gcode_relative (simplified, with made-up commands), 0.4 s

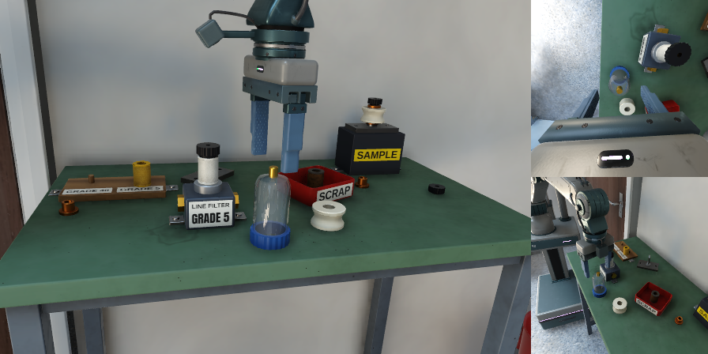R 678 224 126, 0 0 -100, -34 94 0, 76. Camera 605 -289 266, 12 94 -32, 99 -11 5

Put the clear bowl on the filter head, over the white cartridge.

G91 G1 X0.1 Y0.3 Z-50.5 A0.0 B0.1 C0.2 S62.2
